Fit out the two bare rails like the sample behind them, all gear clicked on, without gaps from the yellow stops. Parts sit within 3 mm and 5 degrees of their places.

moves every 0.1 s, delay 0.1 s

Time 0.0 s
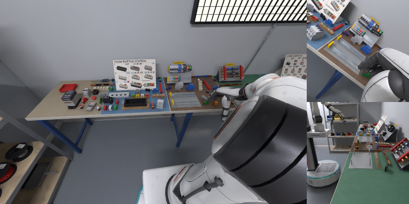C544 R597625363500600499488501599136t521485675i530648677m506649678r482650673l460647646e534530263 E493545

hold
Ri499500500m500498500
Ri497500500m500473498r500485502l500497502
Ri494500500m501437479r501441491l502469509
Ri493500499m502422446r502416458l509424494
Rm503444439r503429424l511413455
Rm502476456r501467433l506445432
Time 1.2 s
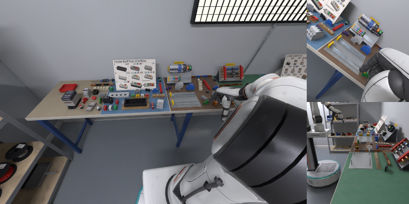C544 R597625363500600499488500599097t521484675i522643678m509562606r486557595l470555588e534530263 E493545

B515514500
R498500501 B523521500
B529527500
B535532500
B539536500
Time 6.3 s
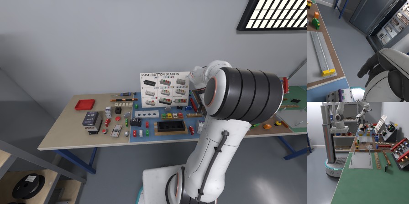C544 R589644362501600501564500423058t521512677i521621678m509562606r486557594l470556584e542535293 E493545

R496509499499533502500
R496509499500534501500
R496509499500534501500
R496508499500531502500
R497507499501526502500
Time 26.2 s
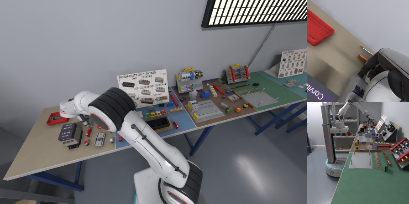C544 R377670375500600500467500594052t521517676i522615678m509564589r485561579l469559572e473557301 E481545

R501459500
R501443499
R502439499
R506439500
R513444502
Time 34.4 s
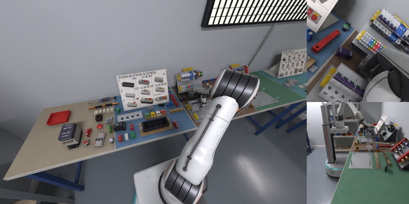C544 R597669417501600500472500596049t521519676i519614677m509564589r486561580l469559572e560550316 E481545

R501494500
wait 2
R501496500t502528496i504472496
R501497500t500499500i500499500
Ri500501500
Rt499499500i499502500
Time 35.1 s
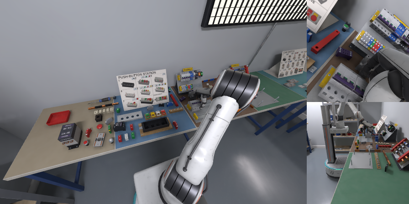C544 R597669417500600500473500596052t522516677i520615678m509564589r486561580l469559572e560550316 E481545

Rt499499500i499502500
R500497499t500499500i500502500
R499493499t500492499i501508500m500499506r500499502l501498504
R499487499t500493499i501507500m500499508r500497509l500498504
R501475500500502500500t500497500i501503500m500499508r500499507l501497508
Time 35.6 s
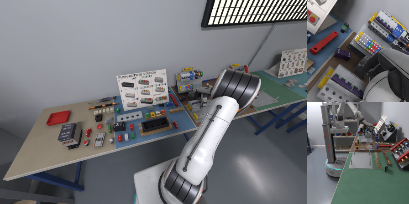C544 R597667417500600501473499596060t521511676i520622678m509563592r486560581l469558574e559549315 E481545

R503465503500506500500i501498500m500500509r500499504l500499505
R509467509500515500500m500500508r500500503l500500504
R514478515500524500500t500501500m500500506r500500503l501500502
R515490517500526500500t500501500m500500503r500500503l501500502
R514498516500524500500r500500503l501500502
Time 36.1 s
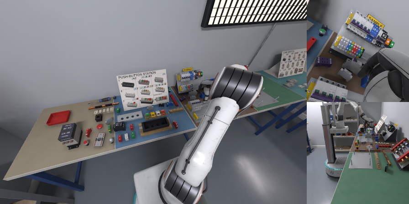C544 R603653422500600501500499600060t521510676i521622678m509562604r486559590l469556581e555545311 E481545

R513501515500523499500r500500503l500500502
R512501513500521499500r500499502
R511501512500519499500r500499502l501499501
R510501512500518499500l501499501
R510502512500519498500
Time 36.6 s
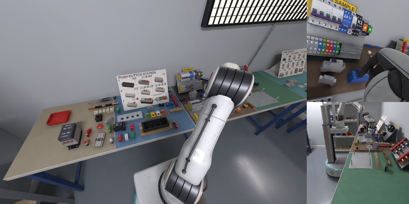C544 R610653430499600500540500592060t521511677i521622678m509562605r486557593l470556584e554547315 E481545

R511502513500519498500
R511501513500519499500
R513502514500522499500
R515502516500525499500
R517502518499528499500
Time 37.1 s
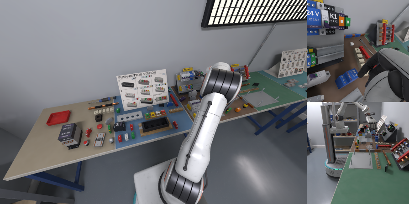C544 R617654438499600501572500569060t521511677i521621678m509562605r486557594l470555584e554552323 E481545

R518502519499530499500
R517503518499528498500
R515503516499525498500
R510502511500518499500
R504501504
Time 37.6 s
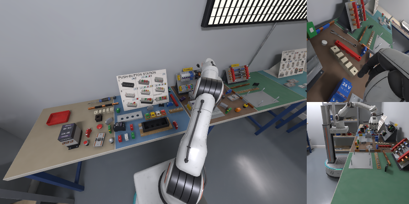C544 R627655448499600500597501525060t521511677i521621678m509562605r486557594l470555584e556571339 E481545

hold
hold
hold
hold
hold
hold
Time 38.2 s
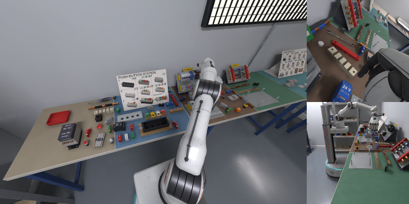C544 R627656448500600500598500522060t521511677i521621678m509562605r486557594l470555584e556574341 E481545

R500500498
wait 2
R499498499
R499501500
R497515505
R496531510
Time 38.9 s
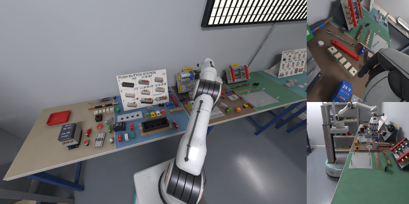C544 R627656449500600500598500522060t521511677i521621678m509562605r486557594l470555584e557575342 E481545

R497537507
R499531501
R500516499
hold
R500498499
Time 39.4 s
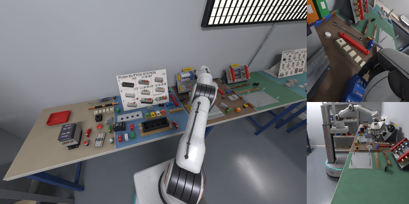C544 R626672451500600500598500522060t521511677i521621678m509562605r486557594l470555584e557583346 E481545

hold
Rt500503500i500496500
Rt500505500i500494500
Rt500505500i500494500
R499498499t500505500i500494500
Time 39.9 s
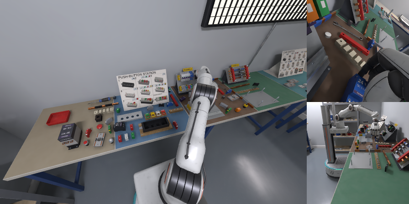C544 R626672452500600500598500522056t521513677i521618678m509562605r486557594l470555584e557583346 E481545

Rt500505500i500499500
Rt500503500i500496500
Rt500507500i501493500m500500497r500500497l500501497
Rt500510500i501488500m500500495r500500496l501501496
Rr500500496
Rt501512499i501488499m500500495r500500496l501501496
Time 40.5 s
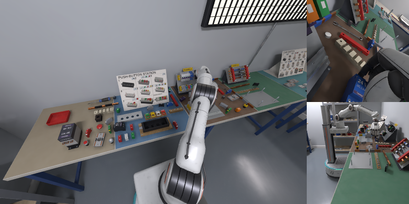C544 R626672452500600500598500522051t521516677i521615678m509562601r486557590l470556581e557583346 E481545

Rm500500496r500500496
Ri501489499m500500496r500501496l501501497
Rm500500496r500501496l500501497
Rm500500496r500501496l500501497
Rm500500496r500501496l500501497
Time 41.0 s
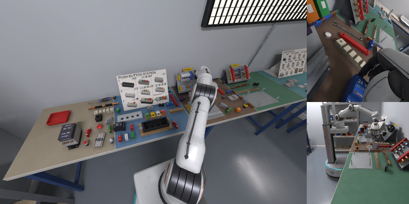C544 R626672452500600500598500522051t521516677i521614678m509562595r486558585l470558576e557583346 E481545

Rm500500496r499501496l500501497
R500497498
Rm500501497r499502498l500501498
hold
hold
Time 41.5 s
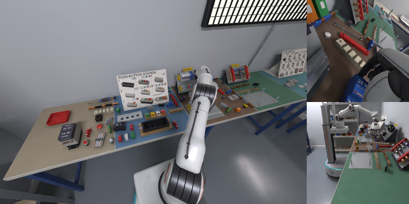C544 R626672451500600500598500522051t522516677i521614678m509563589r486560580l469559572e557582346 E481545

R499479499
R499459498500499500500
R497444495500494500500
R495447490499488500500
R492461485500479500500
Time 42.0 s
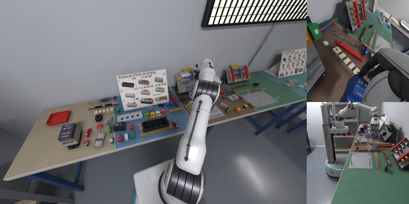C544 R626655450500600500596500528051t522516677i521614678m509563589r485560580l469560572e556576342 E481545

R489481480500473500500
R488493477500470500500
R488497477500470501500
R490499479501472501500
R492499482501476501500
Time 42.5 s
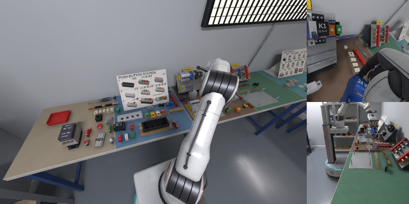C544 R620647440501600499569500572051t522516677i522614678m509563589r485560580l469560572e555555326 E481545

R492499483500478501500
R491499484500479501500
R492499484501479501500
R492499484500479502500
R491500483500478502500
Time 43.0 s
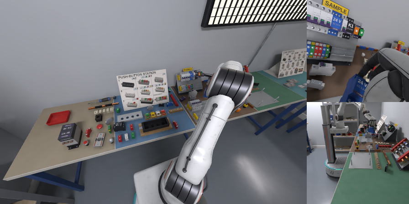C544 R616647432502600500534500594051t522516677i522614678m509563589r485560580l469560572e556549317 E481545

R491500482500476501500
R490502481500475501500
R489511480500473502500
R489522481500473502500
R493532487500481502500
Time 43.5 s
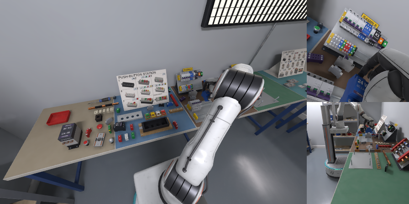C544 R611650422502600500486500599051t522516677i522614678m509563589r485560580l469560572e560548313 E481545

R497534494499492502500
R498522497
hold
hold
R499499499
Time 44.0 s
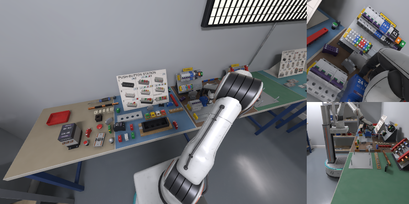C544 R609661420500600500474500597051t522516677i522614678m509563589r485560580l469560572e564553316 E481545

hold
hold
R499499500
hold
hold
hold
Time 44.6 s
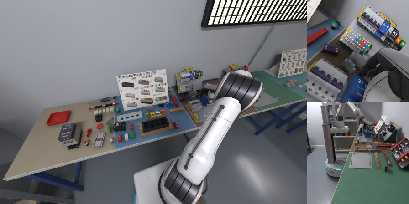C544 R609662420500600499474500597051t522516677i522614678m509563589r485560580l469560572e564553317 E481545

R494506500t502519498i501483498m500500501l501499501
R490514500t502526497i502475497
R491516500t502527497i502474496r500501500
R495513499t501528497i502473496
R497510498r500501499l500501500
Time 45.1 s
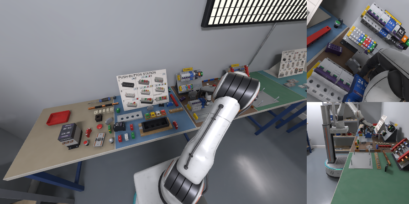C544 R606668420500600499474501597050t522517677i521614678m509563590r486561580l469559573e564554318 E481545

R498506498m500501499
R498504499
R497505499
R498503499
hold
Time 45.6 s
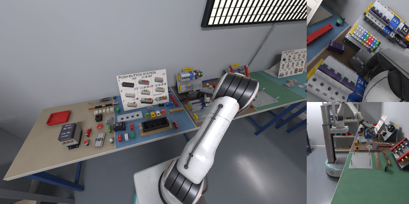C544 R605671420500600499474500597051t522517677i521613678m509564589r486561580l469560573e564554319 E481545

hold
R499506499t503542492i505461492m500499501l501499500
R499510499t504554486i506449486
R499514499t504555486i506449485l501500500
R499517499t504555485i507448484
R499518500
R499519499
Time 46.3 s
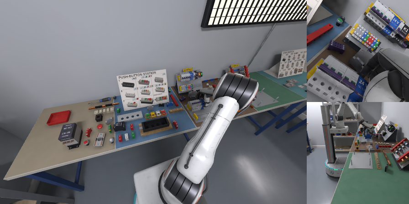C544 R606672421500600500474500597050t521517676i519612677m509563590r486561580l469559572e565555320 E481545

hold
hold
hold
R498509499
R499502499
R499498500
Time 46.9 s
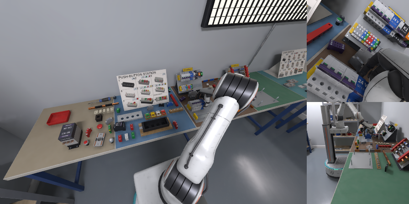C544 R606671420500600499475501597050t523517676i522613677m509563590r486561580l469560572e565555320 E481545

R499495500
R499495500500500500500
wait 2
R499496499t502543491i503460491m500500499
R499497499t501515499i501486499m500500499
Rt500499500i500501500m500500501
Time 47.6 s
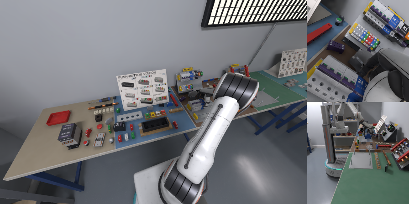C544 R606671420500600499475501597050t522516676i522613677m509563589r486561580l469560572e564554319 E481545

Rt500499500i501501500m500500501
Rt500499500i500502500
R499497499t500499500i500502500
R499493499t500495500i500505500m500499502r500499502l500499502
R499487499t500493500i500509500m500499508r500500505l500500504
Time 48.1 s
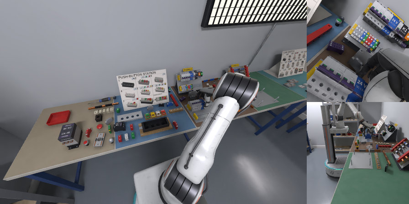C544 R606670420500600499475501597056t523513676i522616678m509563590r486561580l469560572e564554319 E481545

R499474500500502500500t499496500i500506500m500498510r500499506l501497507
R498463503500505500500t499501500i499502500m500499510r500495506l501498504
R497463509500514500500m500500507r500496506l501497507
R495471514500523500500m500501505r500498506l501499506
R495484515500524500500t500502500r500501505l501498504
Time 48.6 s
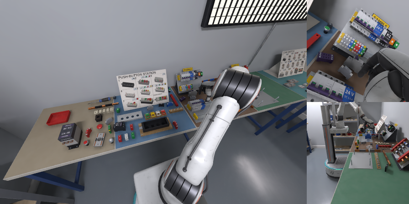C544 R605655423499600499490501600061t522510676i521622678m509561603r486556589l469556581e559549315 E481545

R495494514500522499500r500500503l501500502
R496499514500521499500m500500501r500500502
R495499513500519499500
R495499512501518499500
R496500511501518499500
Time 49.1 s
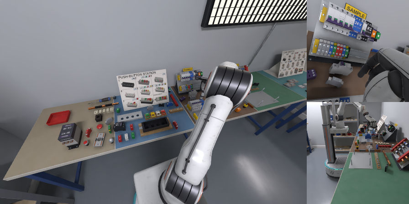C544 R603652431499600499531501595060t522511676i521622678m509562605r486557594l470555584e553546315 E481545

R496500511500518499500
R496500512500518499500
R496500512500518499500
R496500512500519499500
R495500514499522499500
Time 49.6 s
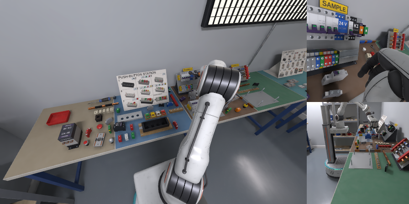C544 R601652438498600500561501579060t522511676i521622678m509562605r486557594l470555584e549548319 E481545

R495500517499526499500
R495500520500529498500
R494500521500532498500
R494504519499529499500
R495512515499523499500
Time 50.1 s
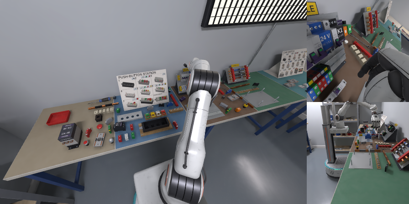C544 R599652449499600501593500536060t522511676i521622678m509562605r486557594l470555584e545558332 E481545

R497514508499515499500
hold
R499500499500501500500
hold
hold
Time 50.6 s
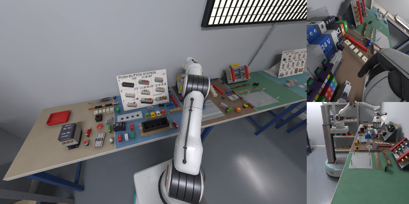C544 R598656452500600500598500518060t522511676i521622678m509562605r486557594l470555584e543569342 E481545

R499517505
R498532509
R498538506
R499529501
R499516498
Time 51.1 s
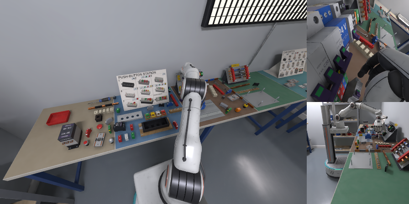C544 R598669455500600500598500519060t522511676i521622678m509562605r486557594l470555584e544575346 E481545

hold
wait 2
R500499499
Rt499506500i500494500
R500499499500499500500
Ri501494500
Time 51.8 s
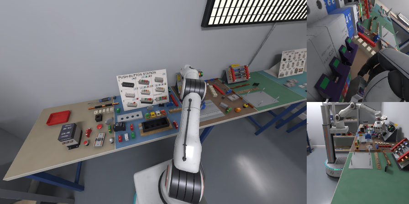C544 R598671455500600500598500519058t522512676i521621678m509562605r486557594l470555584e544576347 E481545

Rt500499500i500495500
Rt500502500i500497500
Rt501507500i500494500m500500497r500501497l500500498
Rt501512500i501491500m500499495r500500496l501500496
Rt501512500r500500496
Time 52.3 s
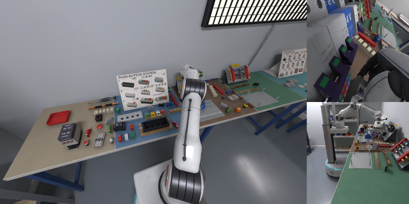C544 R598671455500600500598500520052t521515676i521615678m509562605r486557593l470556584e544576346 E481545

Rt501512499i501489499m500500495r500500496l501501496
Ri501488499m500500495r500500496l501501496
Rr500501496
Rm500500496r500501496l500501497
Rm500500496r500501496l500501497
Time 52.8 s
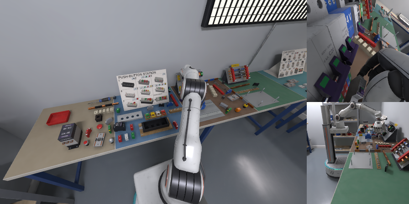C544 R598671455500600500598500520050t522517677i521615678m509561597r486557586l470557578e544576346 E481545

R500498499
Rm500501496r499501497l500501497
hold
hold
R499478498m500502498r500502498l500501499
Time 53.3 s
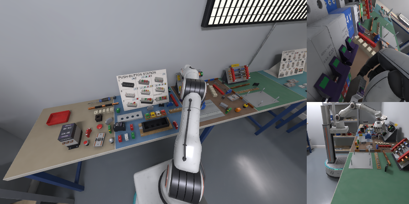C544 R598671455500600500598500520051t522517676i521615678m509562591r486558581l469558573e544576346 E481545

R500458498500499500500
R502443495500494500500
R504445489500488500500
R508460483500478500500
R511480478500470500500
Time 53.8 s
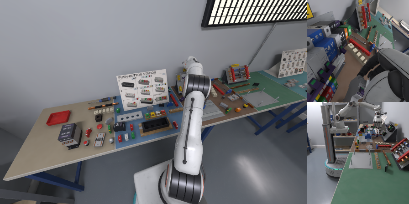C544 R599651453500600500596500529052t522517676i521615678m509564589r486560580l469559572e544566339 E481545

R512494476500469500500
R512498477501470501500
R510499480501473501500
R509499483501478500500
R508499485500480500500
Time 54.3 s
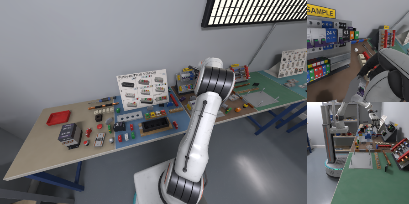C544 R605646442500600499566500576052t522517676i521615678m509564589r486560580l469559572e548550322 E481545

R508499484500480501500
R508499485501481501500
R508499485501481501500
R507498485500481501500
R508499484500480501500
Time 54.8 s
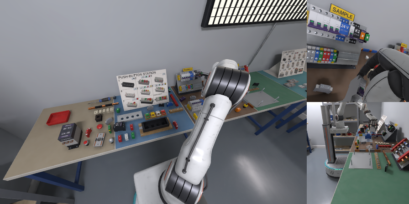C544 R609646434501600500533500594052t522517676i521615678m509564589r486560580l469559572e553548316 E481545

R508499484500479501500
R508502484500478501500
R509511482500475502500
R509521481500474502500
R507530487500482501500
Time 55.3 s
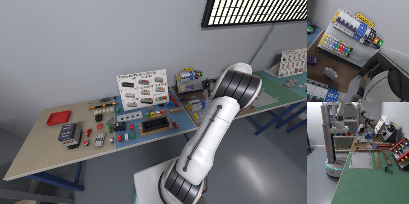C544 R614648425501600500491500600052t522517676i521615678m509564589r486560580l469559572e561550315 E481545

R503534493500491501500
R499525496
R499509498
hold
hold
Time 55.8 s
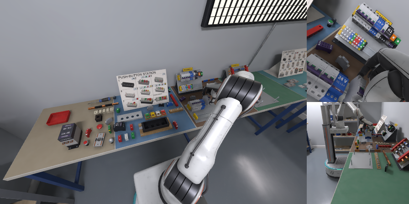C544 R616661422500600500474500596052t522517676i521615678m509564589r486560580l469559572e567556318 E481545

hold
hold
R495507499t500514499i501486499m500499501r499501500
R491515498t500523498i502478498l501500501
R491518498499500501500t500526497i502474497l501500500
R495514499t501527496i502473496
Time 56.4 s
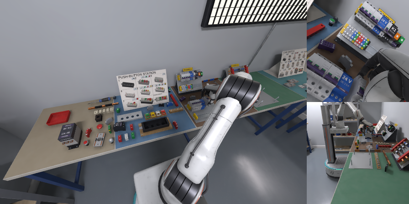C544 R613665422500600500474500597050t521517677i522615678m509564590r485561580l469559573e567556319 E481545

R497510499m500500499
R498507499t502527496r500501499
R498505498
R498504498
hold
